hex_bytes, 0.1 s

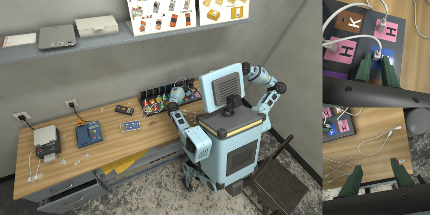R 652 929 1025, -12 97 23, 92 2 40, 56. L 372 1175 1103, 58 78 25, 41 -1 -91, 20. Base. Camera 2036, 5 78 62, 100 -6 0

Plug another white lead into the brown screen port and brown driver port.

8008008008008008007EB8138027C4800800800C97800800800
